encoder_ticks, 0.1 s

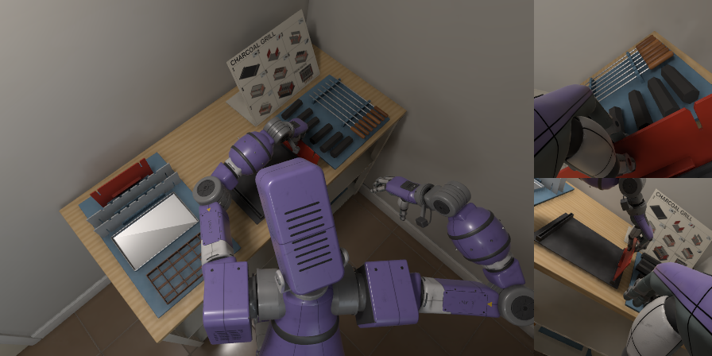R joints 119 105 -63 137 111 -73 2, 320 -292 252, 0 1 -100, 82 57 0, 96, tips 15 -12 123, 21 106 124, 4 106 125, -13 107 122. L joints 103 13 -71 69 64 -58 9, 647 -62 115, 8 -4 -100, -72 69 -8, 0, tips 15 -39 124, 23 -51 126, 5 -53 125, -10 -43 56. Torso joints 424. Base. Camera -72 115 1222, 46 -4 -89, -6 -100 1
3406,3239,1331,3609,3314,1216,2070,96,15,-12,123,21,106,124,4,106,125,-13,107,122,3217,2200,1242,2837,2775,1384,2152,0,15,-39,124,23,-51,126,5,-53,125,-10,-43,56,424,0,0,2048

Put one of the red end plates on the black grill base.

3407,3241,1331,3610,3316,1215,2070,96,15,-12,123,21,106,124,4,106,125,-13,107,122,3216,2197,1249,2818,2796,1385,2135,0,19,-63,114,21,-39,121,5,-44,120,-10,-43,56,424,0,0,2048
